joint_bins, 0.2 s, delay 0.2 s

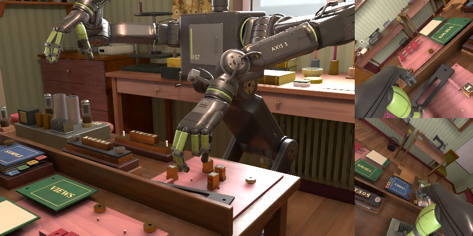R joints 93 28 -65 92 -120 97 -124, 562 -103 289, 0 0 -100, 100 0 0, 96, tips 15 -12 123, 21 106 124, 4 106 125, -13 107 122, -28 104 102. L joints 107 68 -122 98 68 -41 44, 544 382 87, 3 -1 -100, -100 -2 -3, 51, tips 15 -14 124, 23 -80 125, 6 -80 125, -10 -40 66, -21 -39 60. Torso joints 379. Base. Camera 1055 902 375, -65 -72 -25, -74 67 -3

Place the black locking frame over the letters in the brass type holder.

128 128 128 128 128 128 128 255 128 128 128 128 128 128 128 128 128 128 128 128 128 128 128 122 124 129 128 115 119 153 134 128 128 128 128 128 128 128 128 128 128 128 128 128 128 128 128 128 128 128
